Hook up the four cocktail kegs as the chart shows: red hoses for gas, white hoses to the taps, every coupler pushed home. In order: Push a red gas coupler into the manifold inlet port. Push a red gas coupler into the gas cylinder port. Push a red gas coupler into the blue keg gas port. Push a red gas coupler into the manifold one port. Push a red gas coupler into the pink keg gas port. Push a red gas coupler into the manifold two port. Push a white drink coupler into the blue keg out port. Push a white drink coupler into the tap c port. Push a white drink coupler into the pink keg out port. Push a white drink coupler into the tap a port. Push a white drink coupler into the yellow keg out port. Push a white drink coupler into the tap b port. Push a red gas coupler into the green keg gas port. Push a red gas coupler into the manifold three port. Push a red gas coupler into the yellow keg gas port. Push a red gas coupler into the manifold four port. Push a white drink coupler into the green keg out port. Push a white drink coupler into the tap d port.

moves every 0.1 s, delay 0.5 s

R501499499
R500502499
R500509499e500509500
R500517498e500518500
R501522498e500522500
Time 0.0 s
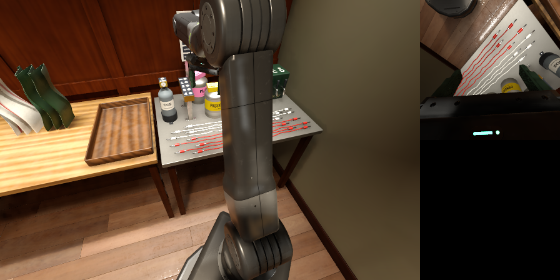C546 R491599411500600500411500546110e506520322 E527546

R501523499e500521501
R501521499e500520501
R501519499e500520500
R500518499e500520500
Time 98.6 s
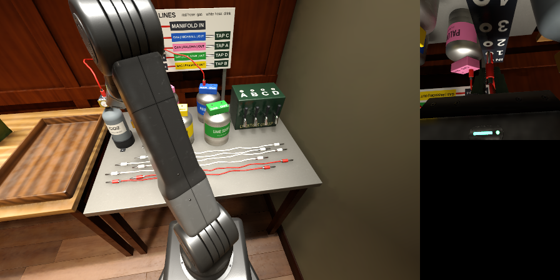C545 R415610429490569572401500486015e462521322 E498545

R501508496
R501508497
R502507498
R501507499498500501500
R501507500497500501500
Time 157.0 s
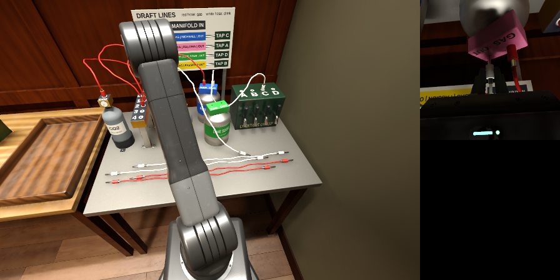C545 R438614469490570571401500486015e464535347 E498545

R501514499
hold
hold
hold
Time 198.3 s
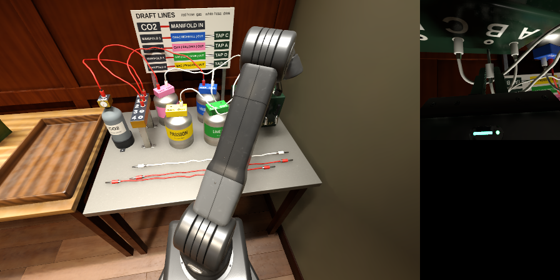C545 R551610464461557573412500453014e526539349 E498545

R497510501
R498507499
R499504499501500500500
R499503498
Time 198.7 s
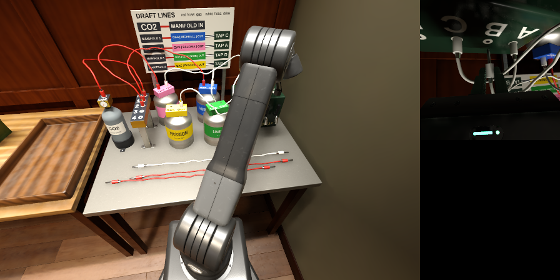C545 R551610464462557573412500453014e526539349 E498545

R500504497503500502500
R500504498505500503500
R500502498
hold
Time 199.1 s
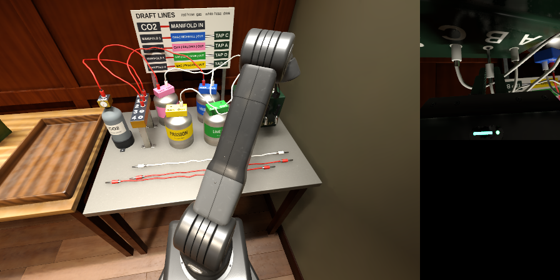C545 R550615465461557573412500453014e526540350 E498545

R499499499
hold
R499500499
R499506499
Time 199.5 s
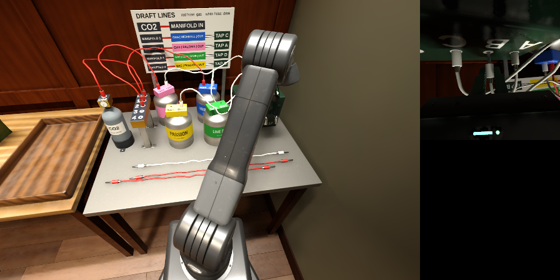C545 R550616464460552575412500453014e528541350 E498545

R499513499
R499517499
R499517499
R499519500
R499517500
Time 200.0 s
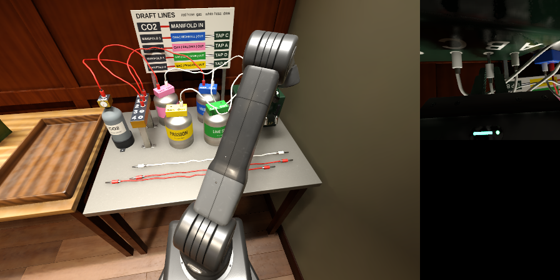C545 R551617464460552576412500453014e528541351 E498545

hold
R498513500
hold
hold
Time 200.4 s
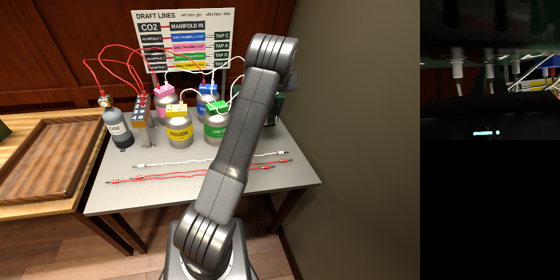C545 R551622464460551576412500453014e530543352 E498545

R499507500
R499502500
R498500500
R498498500
hold
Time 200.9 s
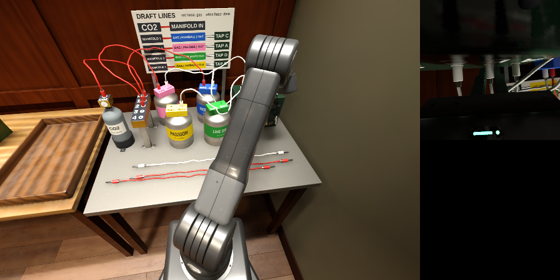C545 R551622465460550577412500453014e530543353 E498545

hold
R499497500501500500512
hold
hold
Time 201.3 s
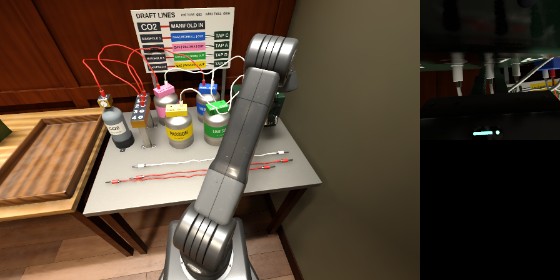C545 R551622464460552575412500453014e529543352 E498545

hold
hold
hold
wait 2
R503494491
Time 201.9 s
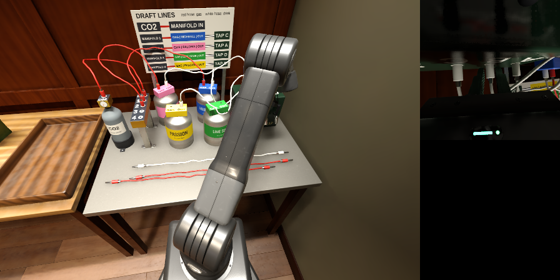C545 R551622464460552576412500453026e529543352 E498545

R507489482
R512483471500500499500
R516482464499499497500
R514487464496496493500
R510495468493494488500
R507501472492493485500
